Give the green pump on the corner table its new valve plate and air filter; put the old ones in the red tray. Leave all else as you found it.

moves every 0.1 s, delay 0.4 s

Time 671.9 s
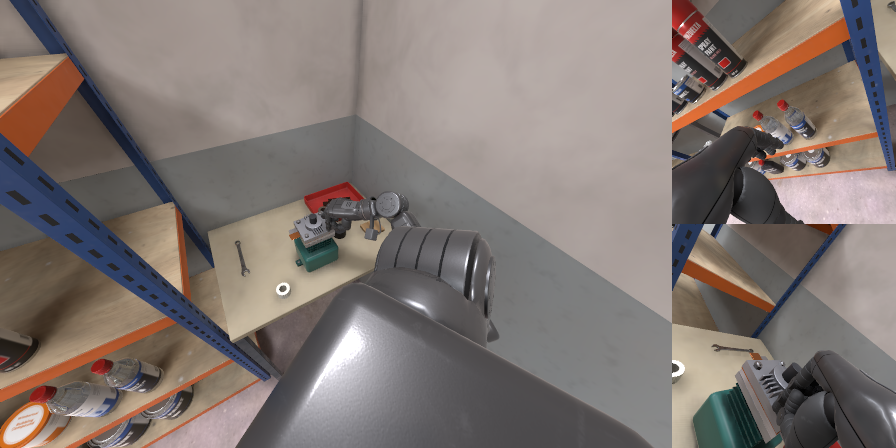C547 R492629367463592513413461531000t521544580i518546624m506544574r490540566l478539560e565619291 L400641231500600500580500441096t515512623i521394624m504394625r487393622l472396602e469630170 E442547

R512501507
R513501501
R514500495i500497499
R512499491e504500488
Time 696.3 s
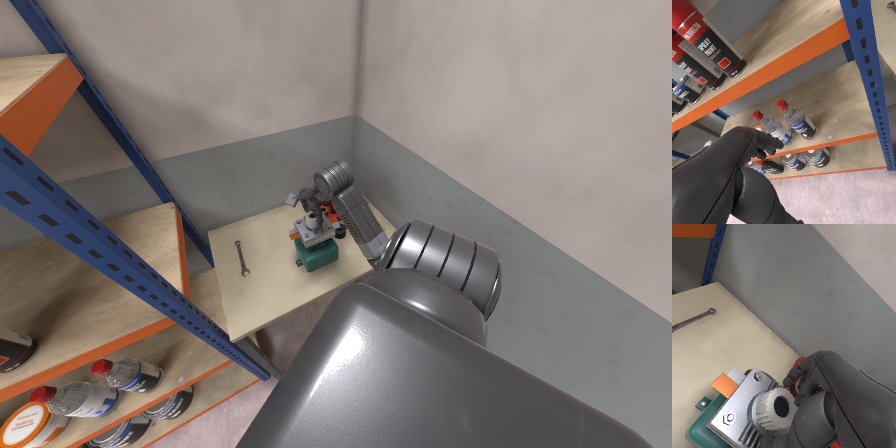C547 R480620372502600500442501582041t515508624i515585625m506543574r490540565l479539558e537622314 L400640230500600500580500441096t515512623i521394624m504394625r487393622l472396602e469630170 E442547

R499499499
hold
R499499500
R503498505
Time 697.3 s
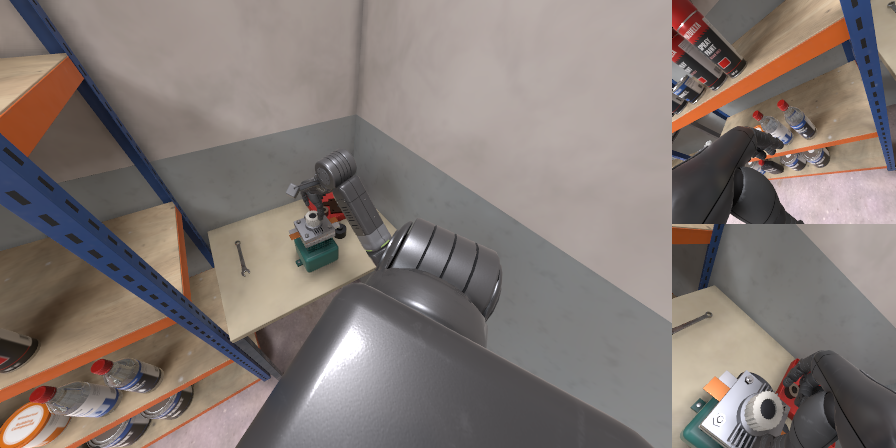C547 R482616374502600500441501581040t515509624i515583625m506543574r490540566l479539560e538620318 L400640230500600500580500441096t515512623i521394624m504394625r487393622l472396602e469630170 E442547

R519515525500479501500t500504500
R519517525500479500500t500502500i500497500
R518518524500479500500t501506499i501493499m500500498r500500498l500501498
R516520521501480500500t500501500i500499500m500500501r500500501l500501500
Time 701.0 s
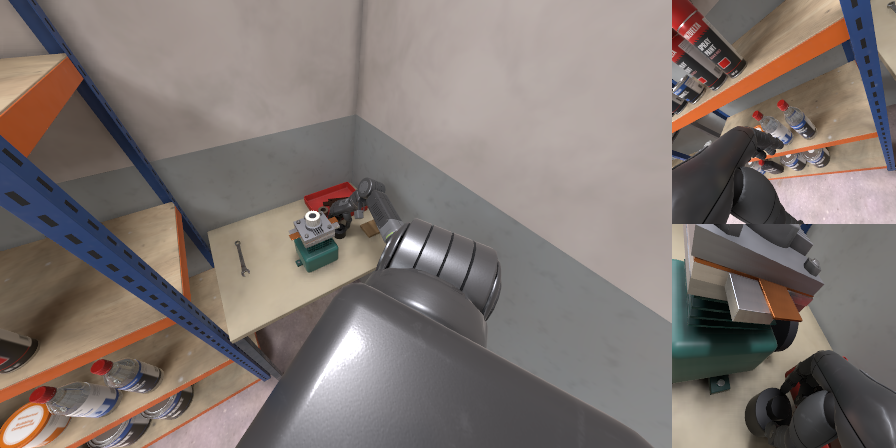C547 R501664399500600500404500527021t515522624i515573625m506543574r490540566l478539560e545615322 L400641230500600500580500441096t515512623i521394624m504394625r487393622l472396602e469630170 E442547

Rt500505500i500496500
Rt500505500i500496500
Rt500505500i499500500
Rt500504499i500495499r500500499
Rt501511496i502488496m500500497r500500497l501500498
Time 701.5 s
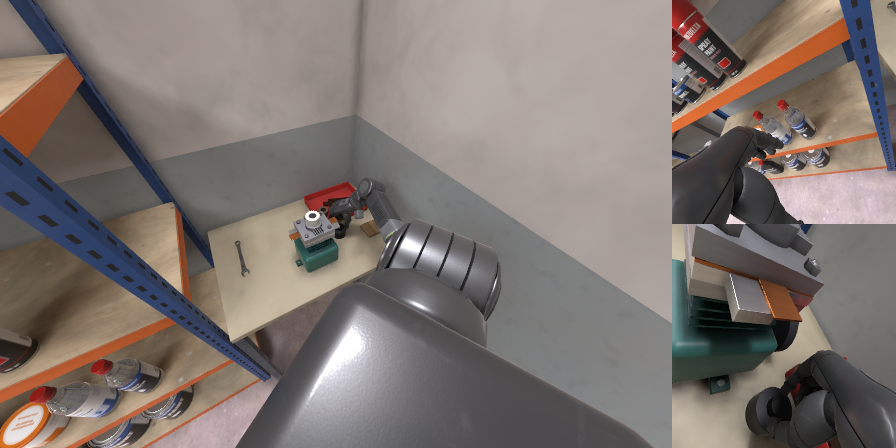C547 R501663399500600500404500527013t515527625i516568625m506543574r490540566l478539560e545615322 L400641230500600500580500441096t515512623i521394624m504394625r487393622l472396602e469630170 E442547

Rt501517494i503480494
Rt502519494i503480494m500500497r500500497l501500497
Rm500500497r500500497
Rm500500497r500500497l501500498
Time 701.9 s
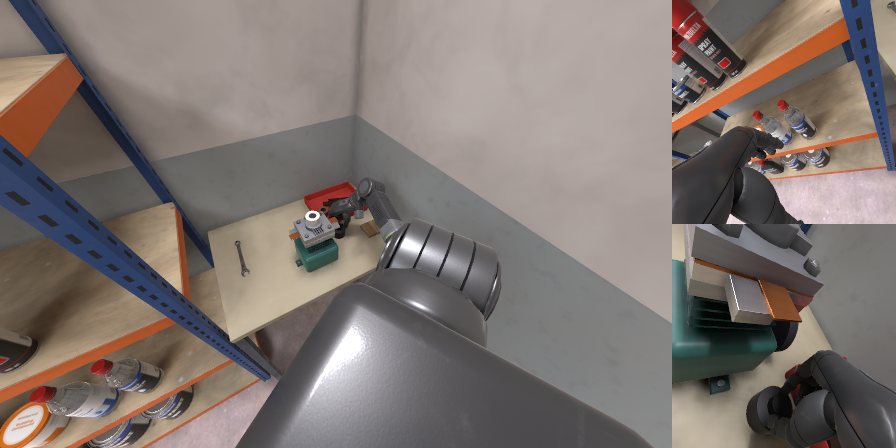C547 R501663399500600500404500527011t515530625i515567625m506543574r490540565l478539559e545615322 L400641230500600500580500441096t515512623i521394624m504394625r487393622l472396602e469630170 E442547

R498498500i502482494m500500497r500500497l500500498
R498496500m500500497r500500497l500500498
R499493500
R499491500m500500497r500501497l500501498
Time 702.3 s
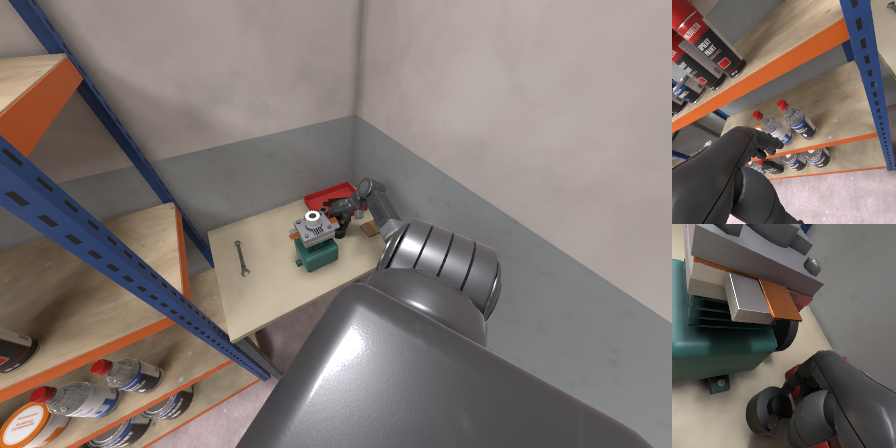C547 R501664399500600500404500527010t515530624i516566625m506544570r490540562l479539556e545615322 L400641230500600500580500441096t515512623i521394624m504394625r487393622l472396602e469630170 E442547

R499490499
R499487499m500500497l500501498
R500488500
R499492500m500501498r500501499l500501498
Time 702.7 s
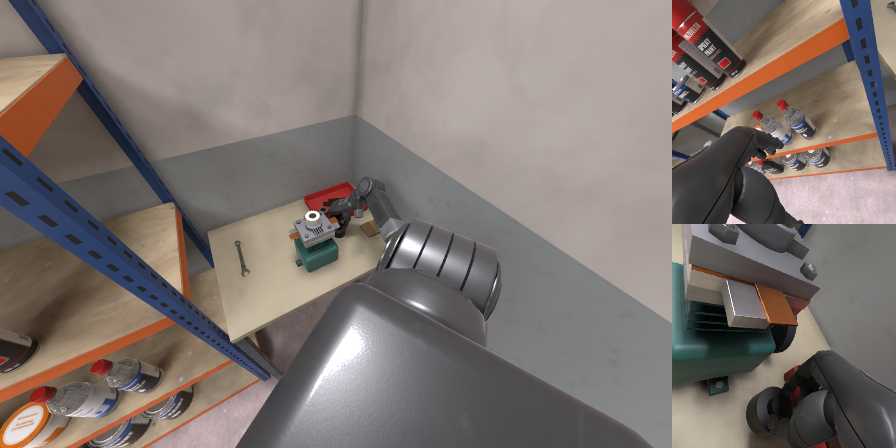C547 R501662399500600500404500527010t515530624i515566625m507544566r490540559l479540554e545615322 L400641230500600500580500441096t515512623i521394624m504394625r487393622l472396602e469630170 E442547

R499497500
hold
Rt501519493r499502499
hold
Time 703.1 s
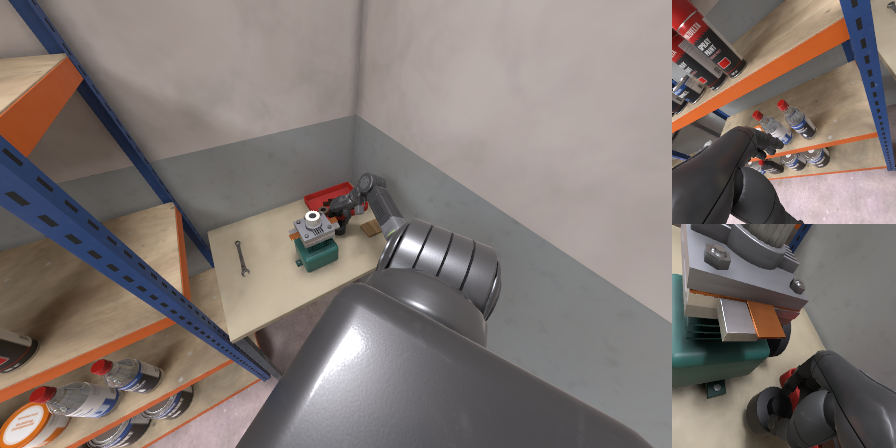C547 R501658399500600500404500527010t515530624i515566625m507544563r490541557l478541552e546615322 L400641230500600500580500441096t515512623i521394624m504394625r487393622l472396602e469630170 E442547

hold
hold
R499499501
hold
hold
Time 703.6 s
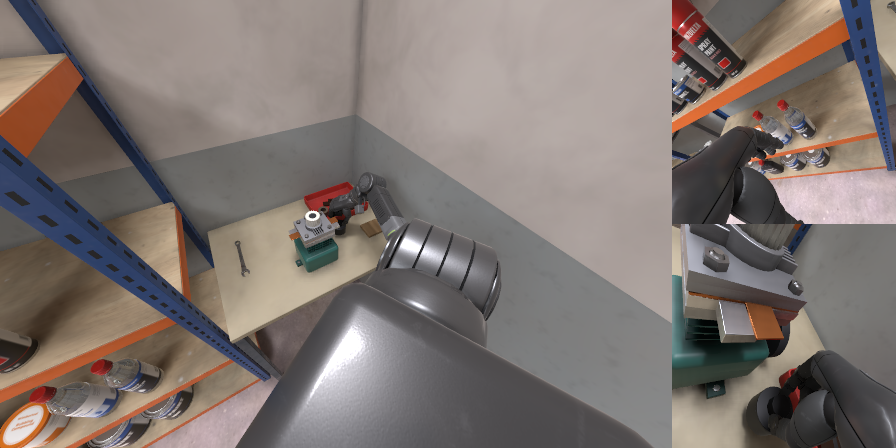C547 R501658399500600500404500527011t515530624i515566625m507545563r490543556l478542551e546615322 L400641230500600500580500441096t515512623i521394624m504394625r487393622l472396602e469630170 E442547

hold
R499486499
R499472499
R499454500
R499446499
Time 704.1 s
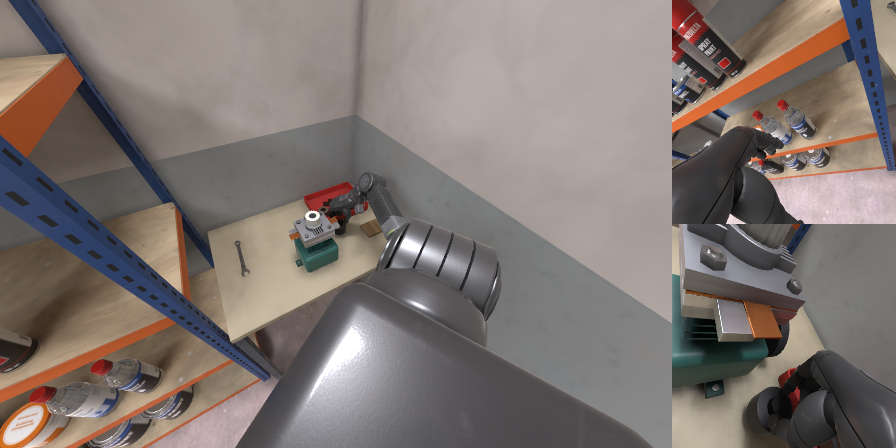C547 R501658399500600500404500527011t515530624i515566625m507545563r490543556l478542551e546614322 L400641230500600500580500441096t515512623i521394624m504394625r487393622l472396602e469630170 E442547

R498438500
R497437498
R494437494e500485518
R490441489499499500500
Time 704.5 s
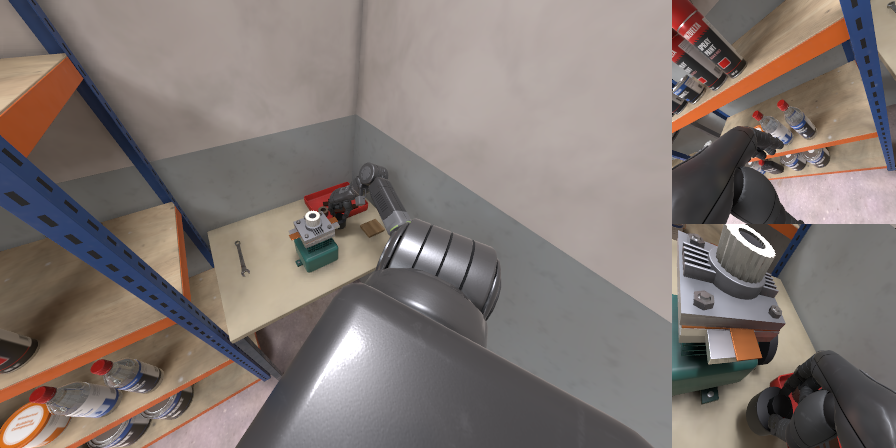C547 R501643399500600501404500527011t515530624i515566625m507545563r490543556l478542551e549612325 L400641230500600500580500441096t515512623i521394624m504394625r487393622l472396602e469630170 E442547

R486450484499492500500
R484462481499486500500e504482516
R482473478499481500500e512478515
R480479476499479500500e516475514
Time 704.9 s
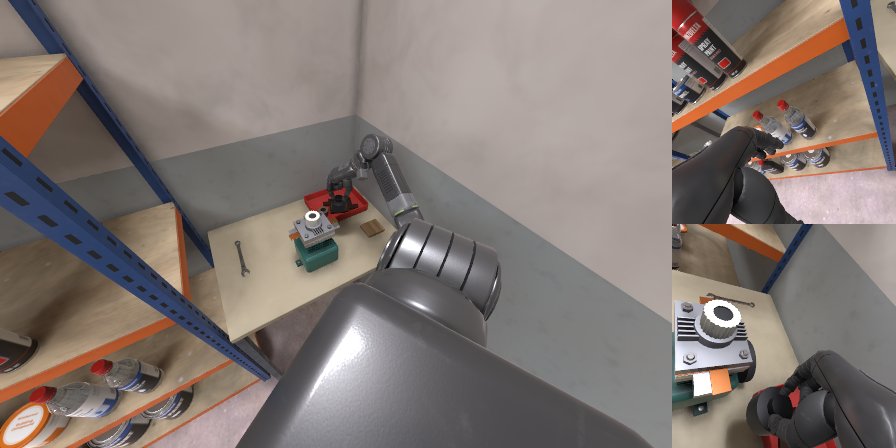C547 R500620397500600500404500527011t515530624i515566625m507545563r490543556l478542551e550606331 L400640230500600500580500441096t515512623i521394624m504394625r487393622l472396602e469630170 E442547

R478484473498478500500e509481512
R477488472498478500500e505483511
R477490472498478501500e503484510
R479491474499479501500e500485510
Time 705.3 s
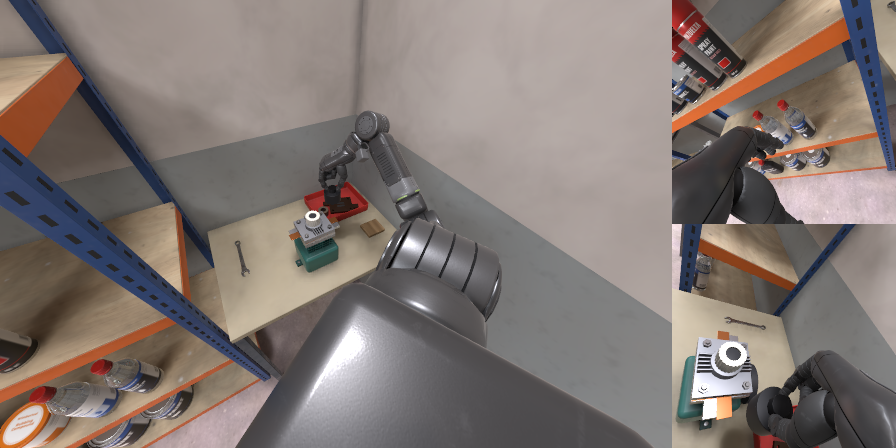C547 R492607388500600499400500501011t515530624i515566625m507545563r490543556l478542551e553598337 L400640230500600500580500441096t515512623i521394624m504394625r487393622l472396602e469630170 E442547

R480494475499482501500e496491508
R481497477499485501500e497492507
R485505483499491501500e503493503
R491512490t500518494e505498499
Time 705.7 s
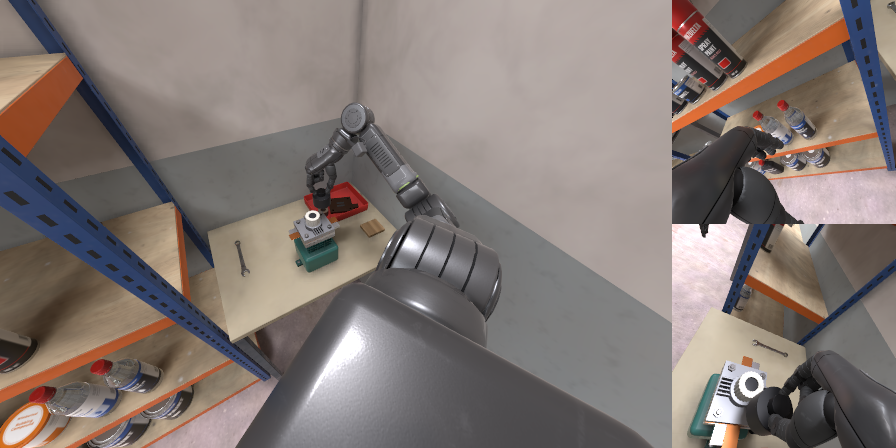C547 R485603378501600498403500476011t515530624i515566625m507545563r490543556l478542551e554592341 L400640230500600500580500441096t515512623i521394624m504394625r487393622l472396602e469630170 E442547

R497512496
hold
R499499500500500500500
hold
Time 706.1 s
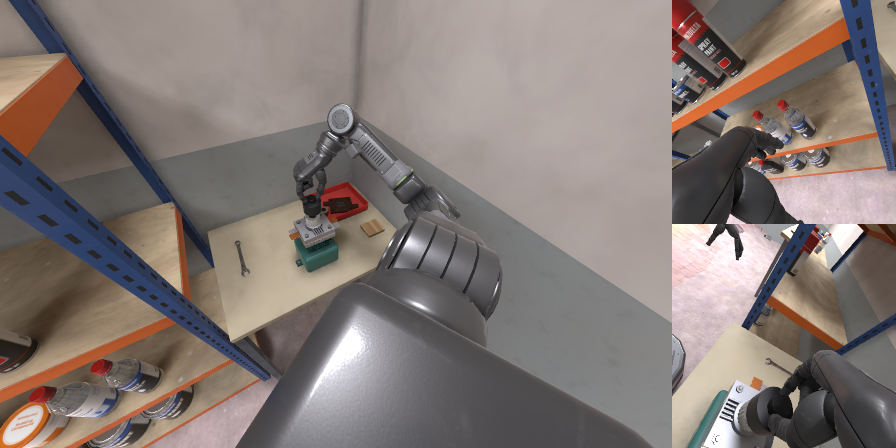C547 R480606372500600497407499463011t515530624i515566625m507545563r490543556l478542551e555589342 L400640230500600500580500441096t515512623i521394624m504394625r487393622l472396602e469630170 E442547

hold
R499501499500500499500
R499503499499500498500
R499505499
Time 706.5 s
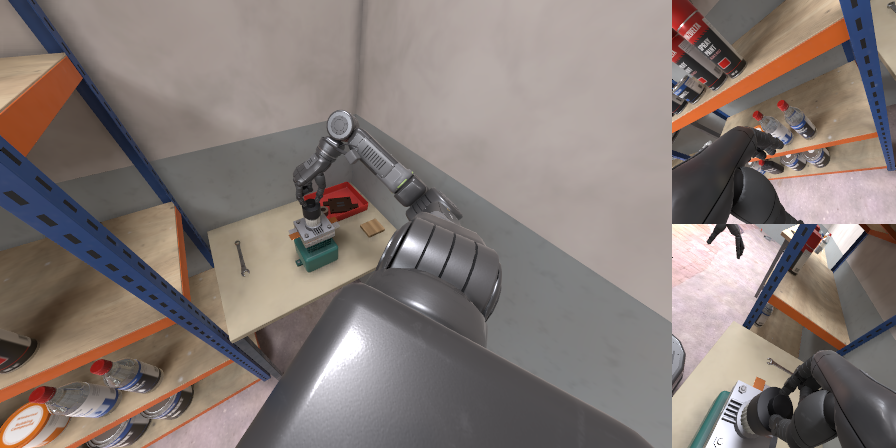C547 R480606371500600497407499463011t514530624i515566625m507545563r490543556l478542551e555590342 L400640230500600500580500441096t515512623i521394624m504394625r487393622l472396602e469630170 E442547

R499505499
R499506499500500499500
R499505499
R499505500
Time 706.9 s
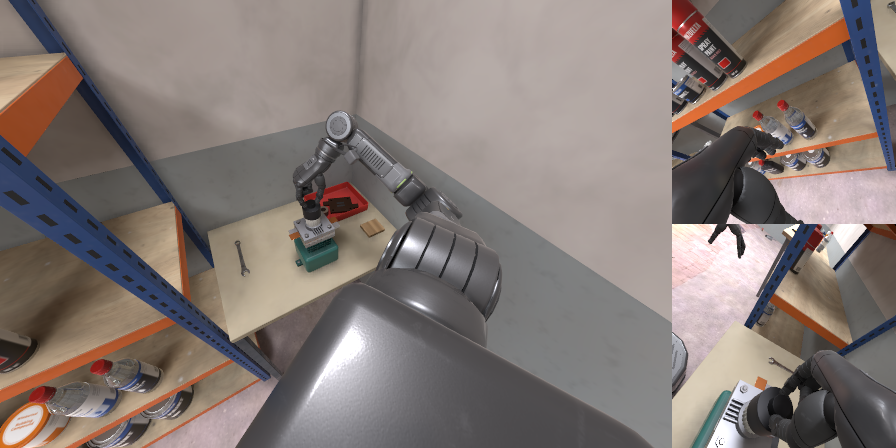C547 R480607371502600496407500463011t514530624i515566625m507545563r490543556l478542551e555590342 L400640230500600500580500441096t515512623i521394624m504394625r487393622l472396602e469630170 E442547

R499505500
R499506500t502518495
R499505499
R499505499
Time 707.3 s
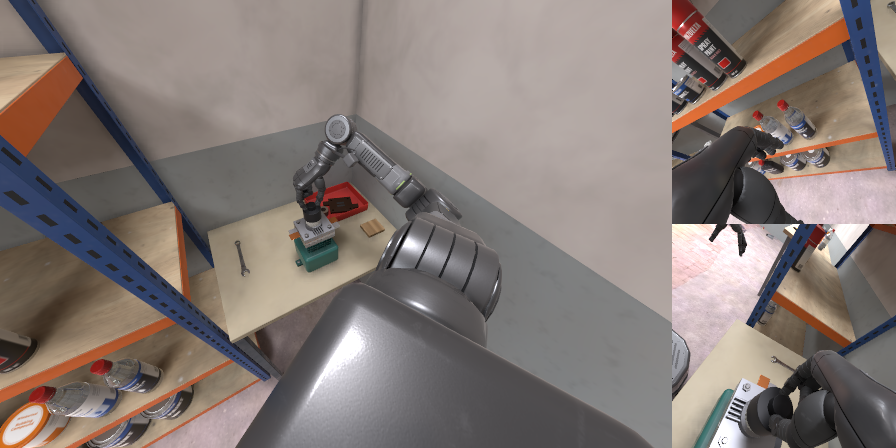C547 R480610371503600496407501463011t514530624i515566625m507545563r490543556l478542551e555590342 L400640230500600500580500441096t515512623i521394624m504394625r487393622l472396602e469630170 E442547

R499505499
R499506499
R499506499
R499505500
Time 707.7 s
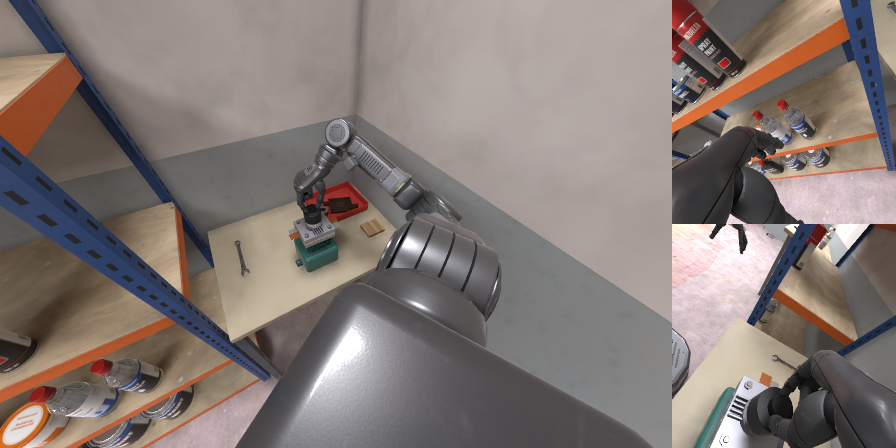C547 R480613371503600496407501463011t514530624i515566625m507545563r490543556l478542551e555591341 L400640230500600500580500441096t515512623i521394624m504394625r487393622l472396602e469630170 E442547

hold
R499499500
hold
hold
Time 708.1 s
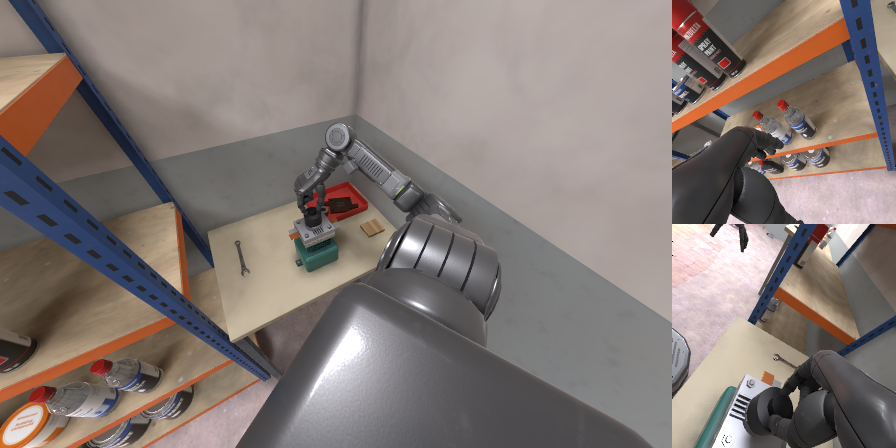C547 R480615371502600496407501463011t514529624i515565625m507545563r490543556l478542551e555592340 L400640230500600500580500441096t515512623i521394624m504394625r487393622l472396602e469630170 E442547

hold
hold
hold
R498499500501524499500t503521493i504480493
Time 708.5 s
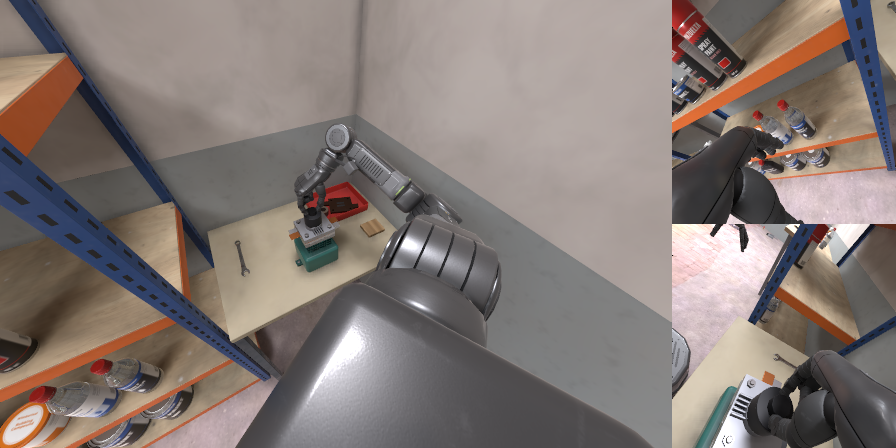C547 R480615371502600496407501463011t514530624i515565625m507545563r490543556l478542551e555592340 L400640230500600500580500441096t515512623i521394624m504394625r487393622l472396602e469630170 E442547

R499500500501547498500t503523492i504478492e517517477
R499500500502562497500
R499500500502562497500e508520477
R499500500502562497500
R499500500501563497500
R499500500501564497500e479512502
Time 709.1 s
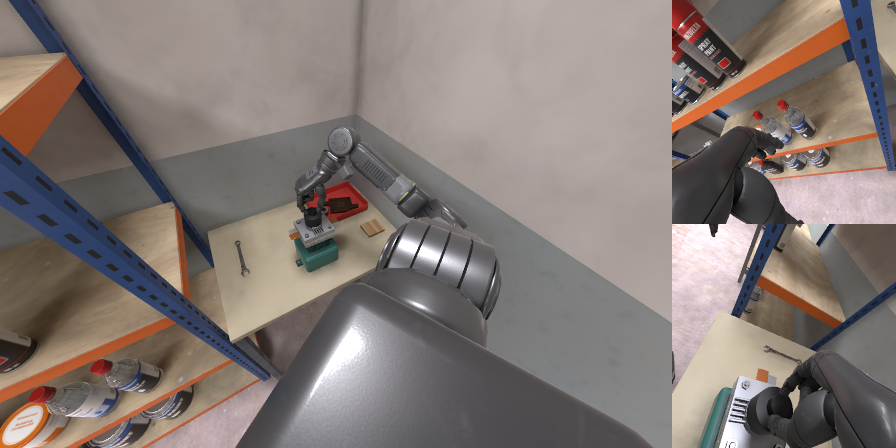C547 R480615371503600496401503511011t515529624i516565625m507545563r490543556l478542551e560597334 L400640230500600500580500441096t515512623i521394624m504394625r487393622l472396602e469630170 E442547

R499500500501560497500t502518494i502484495
R499499500501544498500t501506499i501495499
R499499500501524498500t500499500i500501500
R499499500500511499500t500499500i500502500
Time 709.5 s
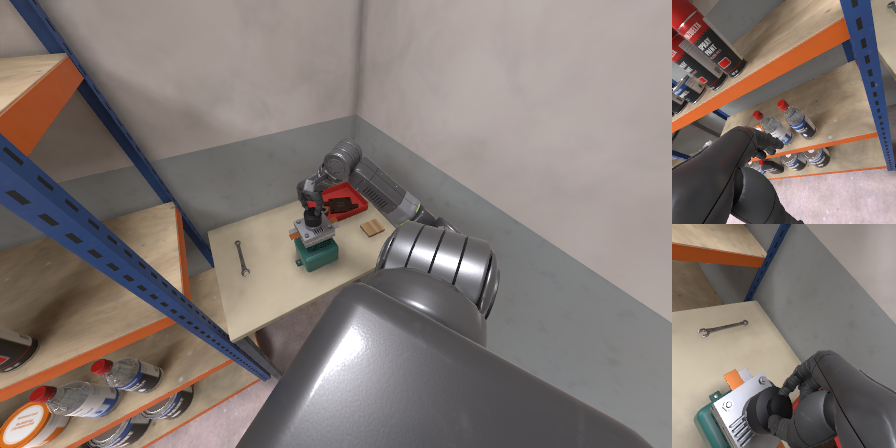C547 R480615371502600496433505574011t515529624i516565625m507545563r490543556l478542551e558603330 L400640230500600500580500441096t515512623i521394624m504394625r487393622l472396602e469630170 E442547

R499500500500504499500t500499499i500502500
R499500500499481500500t500499500i500503500
R499500500498456501500t500498499
R499500500498441502500i500504501
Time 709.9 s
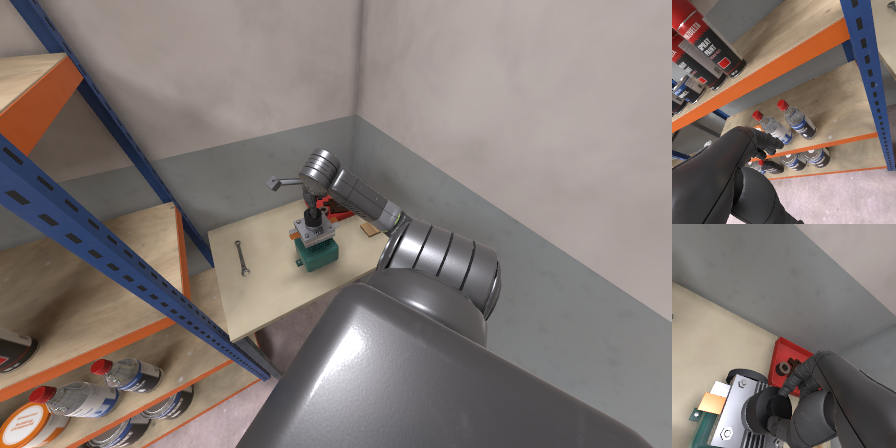C547 R480615371502600496479504598014t515527625i516566625m507545563r490543556l478542551e550605332 L400640230500600500580500441096t515512623i521394624m504394625r487393622l472396602e469630170 E442547

R499500499498437503500t500499500
R499500499498437503500e516486503
R498501500498437503500i500502500
R497501500498437503500
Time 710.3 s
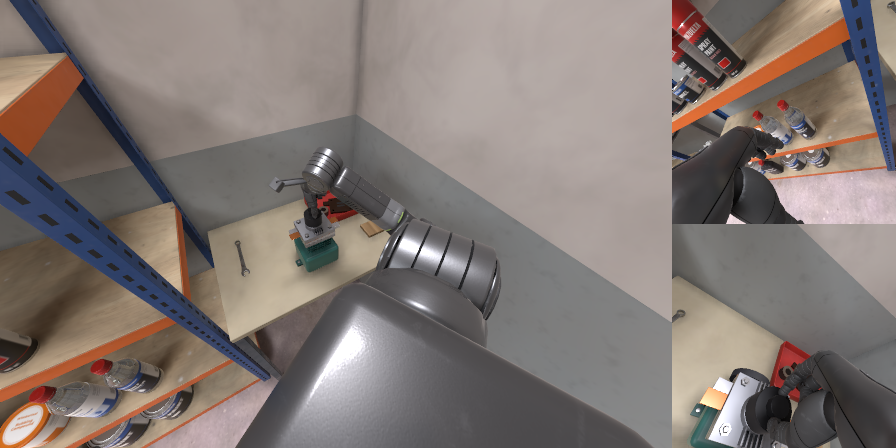C547 R480615372503600496439506579017t514525624i516568625m507545563r490543556l478542551e558602331 L400640231500600500580500441096t515512623i521394624m504394625r487393622l472396602e469630170 E442547

R498501500498440503500t501503500i499500500m500499512r500497510l501497509
R499500499498456503500t501505500i499499501
R499500499499476502500i499498501
R499500499499489501500t500501500i500496500
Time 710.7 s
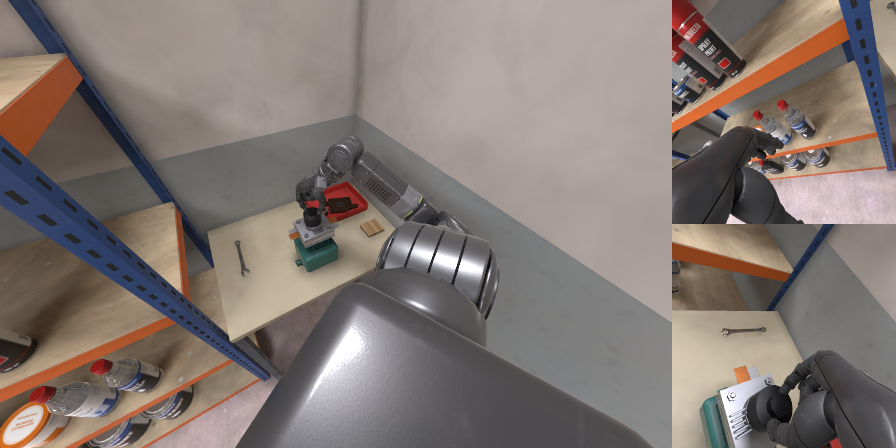C547 R480615371504600496400504509017t514525624i516569625m507545563r490543556l478542551e561595335 L400640230500600500580500441096t515512623i521394624m504394625r487393622l472396602e469630170 E442547

R499500499500496500500t500499500i500494500
R499500499500519498500e506509490
R499500499501543497500t501506499i501494499m500500499
R500501499502559497500t501517496i502487496m500500497r500500498l500501498
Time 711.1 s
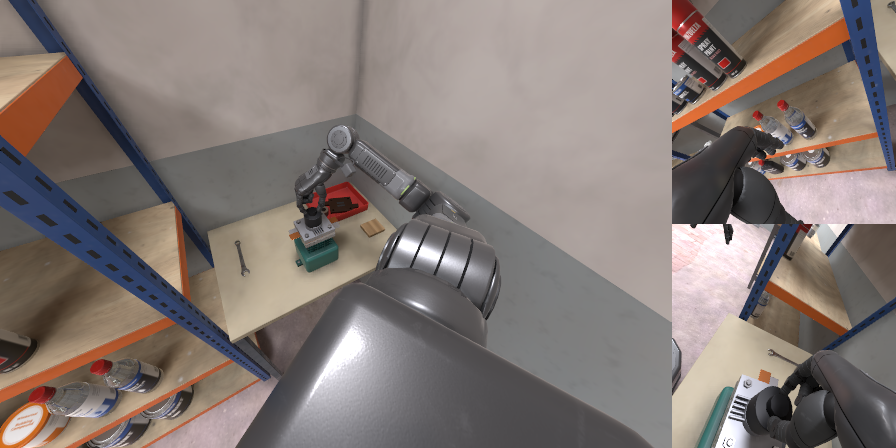C547 R480614371502600496405501468014t515527625i515569626m507543574r490540565l479539559e558590340 L400640230500600500580500441096t515512623i521394624m504394625r487393622l472396602e469630170 E442547

R500501500502563497500t503525492i504479492r500500497l501500497e511519477
R500501500502564497500t503525491i503478491m500500497l501500497
R499501500502565497500t504525491i504476491m500500497r500500497l501501497
R499501500502564497500m500500497r500500497l501501497e479512503
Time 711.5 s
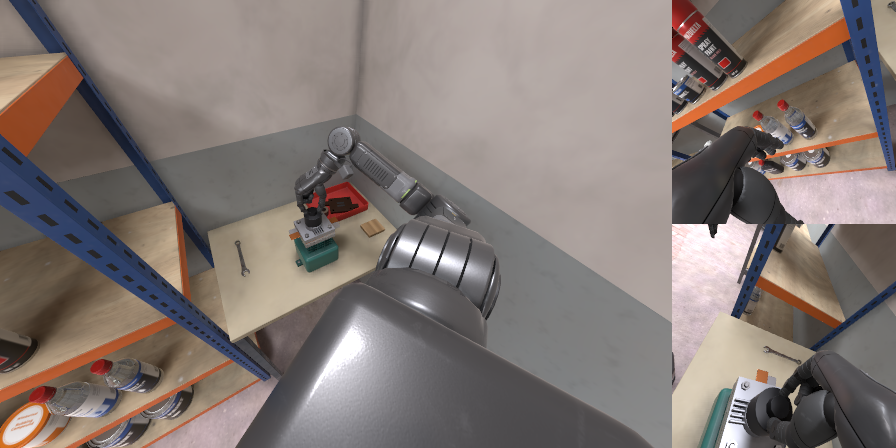C547 R480615371503600496400503509012t514528624i515566626m507544574r490540565l479539559e562594335 L400640230500600500580500441096t515512623i521394624m504394625r487393622l472396602e469630170 E442547

R499500500502560497500t503518494i503482494r500500498l500500499
R498500500501544498500t501506499i499494499m500500501r500500501l500499501
R498500500501525498500t501500500i499501500m500500502
R499500500500512499500t500499500i499502500r500500502
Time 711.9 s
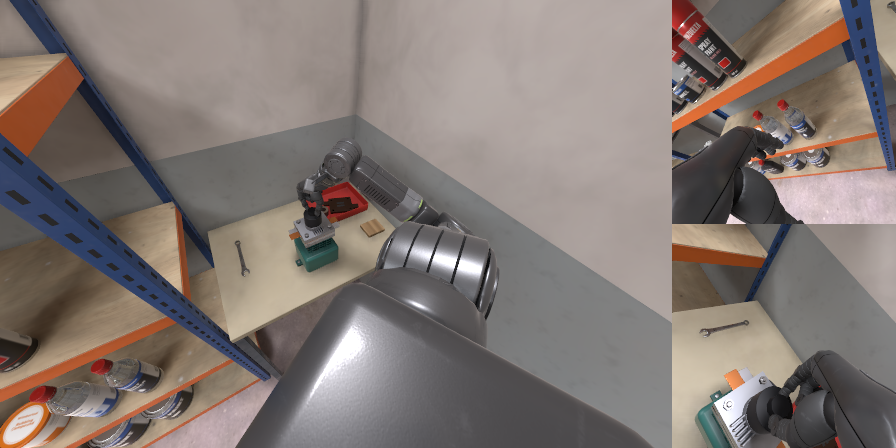C547 R480615371502600496432505574010t514530624i516565625m507544570r490540562l479539556e560600331 L400640231500600500580500441096t515512623i521394624m504394625r487393622l472396602e469630170 E442547

R499500500500504499500t500499500i499503500
R499501500499482500500t501498500i499503500
R499501500498457501500i499504500
R500501500498441502500t500499499
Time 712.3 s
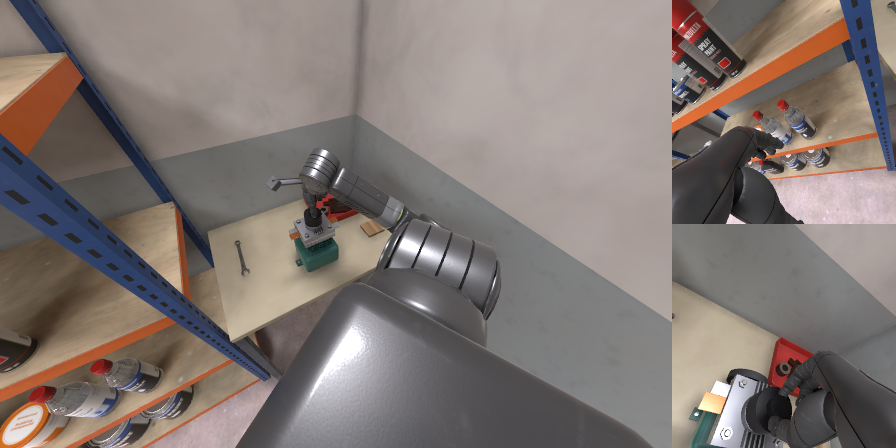C547 R480614371502600496479504598013t514527625i516566625m507544571r490540562l479539556e552602334 L400640230500600500580500441096t515512623i521394624m504394625r487393622l472396602e469630170 E442547

R500501500498437503500i500504500
R498501500498436503500e515486501
R497501500498437503500i500503501
R497500499498436503500
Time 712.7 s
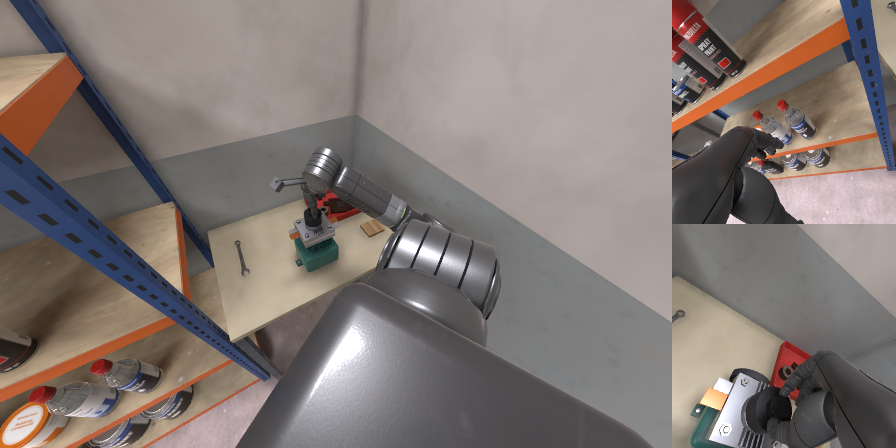C547 R480615371503600495448506585016t515525625i515568625m507544571r490540563l479539556e560599332 L400640231500600500580500441096t515512623i521394624m504394625r487393622l472396602e469630170 E442547

R498500499498440504500t501501501m499500503r500500503l500500503
R498500499498457503500t501503501i500498501
R499500500499475502500
R499500499500488501500t500505500i500496500
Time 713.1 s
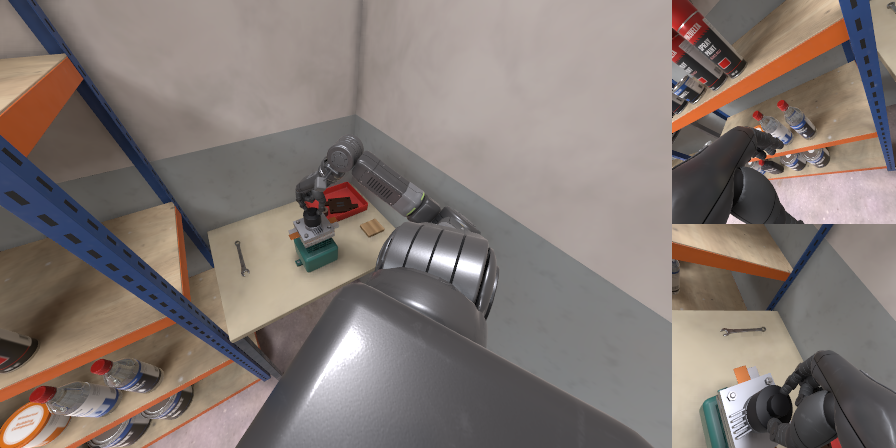C547 R480615372504600496402504519016t514525624i515569624m507544571r490540563l479539556e563592336 L400640231500600500580500441096t515512623i521394624m504394625r487393622l472396602e469630170 E442547

R499500499500492500500t500500499i500494500m500500501
R499500499500495500500
Rt500505499i501496499
R499501499t501515497i502487496m500500498r500501498l500501499
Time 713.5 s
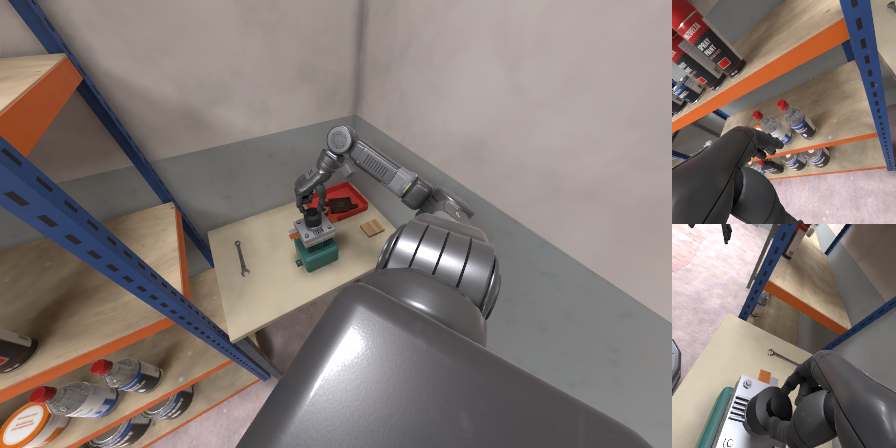C547 R480615371502600496405501469014t515527625i515569626m506543573r490540566l479539559e560588341 L400641230500600500580500441096t515512623i521394624m504394625r487393622l472396602e469630170 E442547

Rt502524493i503479492m500500497r500500497l501500497
Rt503525492i504476492m500500497l501501497
R499500499500512499500i504477492m500500497r500500497
R499500499501534498500m500500497r500500497l501501498e514514483
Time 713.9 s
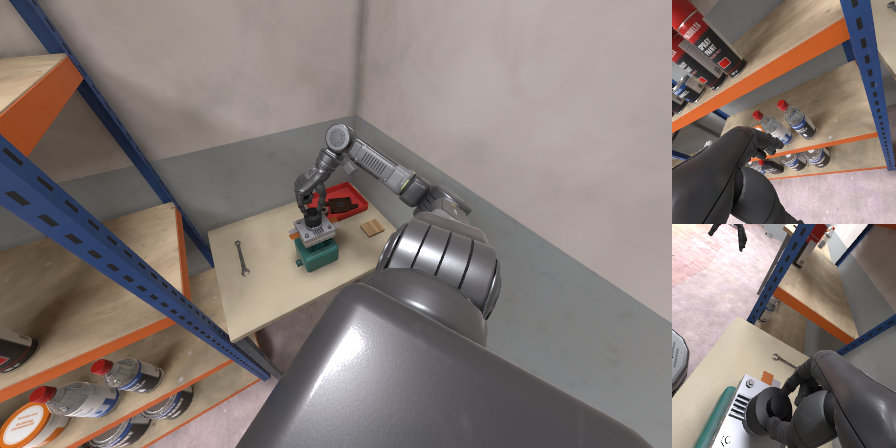C547 R480615371502600496407501463012t515528624i515567625m506543574r490540565l479539559e559587342 L400641230500600500580500441096t515512623i521394624m504394625r487393622l472396602e469630170 E442547

R499501498502553497500m500500497l500500498
R499501499502562497500m500500497r500500497l500500498e515521475
R499501499502564497500
R499501500502565497500m500500497r500501497l500501498
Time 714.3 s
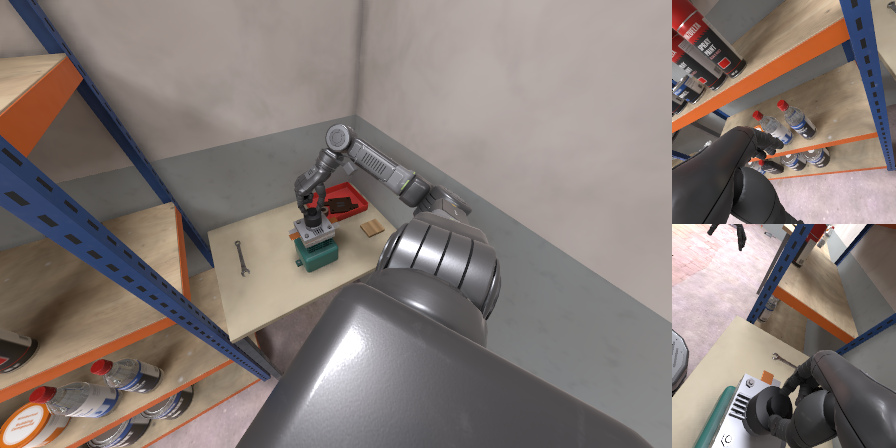C547 R480615371503600496404501472011t515529624i515566625m506543570r490540562l479540556e561589339 L400640230500600500580500441096t515512623i521394624m504394625r487393622l472396602e469630170 E442547

R499501499502563497500e486511500
R498501500501564497500t504525491m500500497l500501498
R498500500501553498500t502513497i502488497m500500499l500500499
R498500500501534498500t499500500i500501500m500500502r500499501l500499501
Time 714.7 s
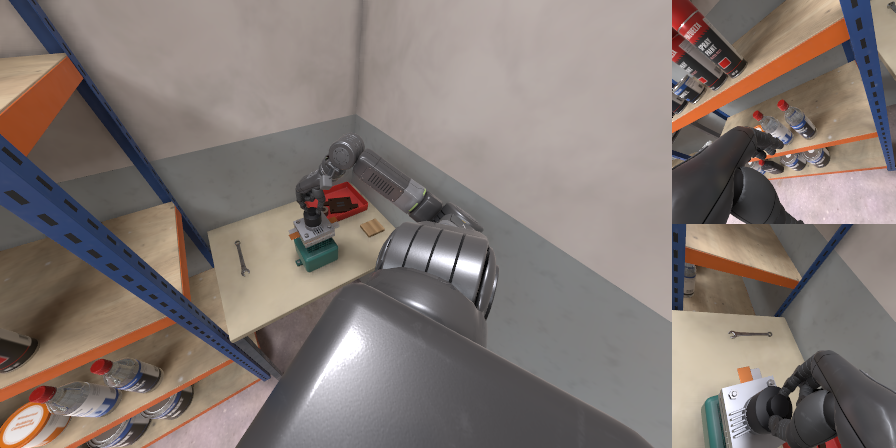C547 R480615371503600496413504549011t514529624i515566625m506543567r490540559l479540554e564595332 L400640230500600500580500441096t515512623i521394624m504394625r487393622l472396602e469630170 E442547

R498500500501517499500t500499500m500500502
R498500500500510499500i500502500
R499501500499494500500t501499499i500503500
R499501500499469500500t501499499i500504500
